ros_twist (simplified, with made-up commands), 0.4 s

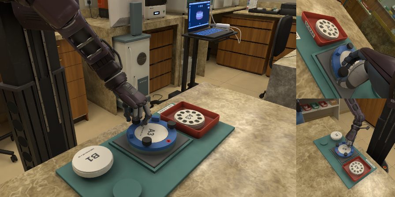R 442 -153 63, -2 -1 -100, 100 3 -2, 32, tips 12 17 104, 20 62 105, 5 62 105, -8 34 55, -18 34 49. Base. Camera 699 -678 427, -34 82 -45, 92 39 0

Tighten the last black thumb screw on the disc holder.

twist: {linear: {x: -0.002, y: -0.002, z: 0.000}, angular: {x: 0.01, y: 0.01, z: 1.71}}
gripper: {position: 0.033}
thumb: {thumb_x: 0.000, thumb_y: 0.000, thumb_z: 0.000}
index: {index_x: 0.000, index_y: 0.000, index_z: 0.000}
middle: {middle_x: 0.000, middle_y: 0.000, middle_z: 0.000}
ring: {ring_x: 0.000, ring_y: 0.000, ring_z: 0.000}
little: {little_x: -0.001, little_y: -0.003, little_z: 0.002}
cmd_vel: {linear: {x: 0.000, y: 0.000}, angular: {z: 0.000}}
